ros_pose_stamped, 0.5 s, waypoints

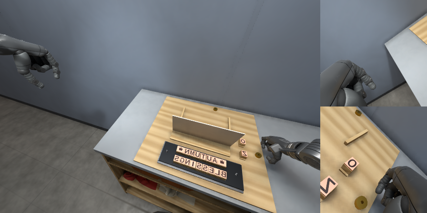R 421 -428 910, 0 0 -100, 100 -5 0, 22, tips 16 21 107, 17 73 107, 6 44 74, -10 40 66, -21 39 60. L 387 400 1256, 0 0 -100, -98 18 0, 26, tips 15 -19 124, 15 -75 125, 6 -44 75, -10 -40 66, -22 -39 60. Base. Head 7 42. Camera 74 10 1468, 73 9 -68, 12 -99 0
right_pose: {position: {x: 0.4213, y: -0.4281, z: 0.9096}, orientation: {x: -0.725, y: -0.689, z: -0.001, w: 0.001}}
right_gripper: {position: 0.0223}
right_thumb: {thumb_x: 0.0162, thumb_y: 0.0210, thumb_z: 0.1066}
right_index: {index_x: 0.0165, index_y: 0.0730, index_z: 0.1073}
right_middle: {middle_x: 0.0063, middle_y: 0.0437, middle_z: 0.0742}
right_ring: {ring_x: -0.0099, ring_y: 0.0402, ring_z: 0.0660}
right_little: {little_x: -0.0213, little_y: 0.0388, little_z: 0.0597}
left_pose: {position: {x: 0.3870, y: 0.4003, z: 1.2564}, orientation: {x: -0.641, y: 0.767, z: -0.001, w: 0.002}}
left_gripper: {position: 0.0255}
left_thumb: {thumb_x: 0.0153, thumb_y: -0.0186, thumb_z: 0.1241}
left_index: {index_x: 0.0150, index_y: -0.0746, index_z: 0.1254}
left_middle: {middle_x: 0.0065, middle_y: -0.0436, middle_z: 0.0747}
left_ring: {ring_x: -0.0098, ring_y: -0.0404, ring_z: 0.0661}
left_little: {little_x: -0.0216, little_y: -0.0389, little_z: 0.0598}
base: {forward: 0.0000, left: 0.0000, turn_left: 0.000}
head: {pan: 0.120, tilt: 0.739}

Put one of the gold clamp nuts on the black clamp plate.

right_pose: {position: {x: 0.4302, y: -0.4242, z: 0.8744}, orientation: {x: -0.725, y: -0.689, z: -0.002, w: 0.001}}
right_gripper: {position: 0.0224}
right_thumb: {thumb_x: 0.0163, thumb_y: 0.0201, thumb_z: 0.1062}
right_index: {index_x: 0.0163, index_y: 0.0724, index_z: 0.1074}
right_middle: {middle_x: 0.0065, middle_y: 0.0437, middle_z: 0.0740}
right_ring: {ring_x: -0.0099, ring_y: 0.0399, ring_z: 0.0659}
right_little: {little_x: -0.0210, little_y: 0.0393, little_z: 0.0596}
left_pose: {position: {x: 0.3878, y: 0.3998, z: 1.2560}, orientation: {x: -0.641, y: 0.767, z: -0.001, w: 0.002}}
left_thumb: {thumb_x: 0.0152, thumb_y: -0.0189, thumb_z: 0.1243}
left_index: {index_x: 0.0153, index_y: -0.0745, index_z: 0.1251}
left_middle: {middle_x: 0.0065, middle_y: -0.0437, middle_z: 0.0748}
left_ring: {ring_x: -0.0099, ring_y: -0.0404, ring_z: 0.0665}
left_little: {little_x: -0.0209, little_y: -0.0391, little_z: 0.0592}
base: {forward: -0.0001, left: -0.0003, turn_left: 0.000}
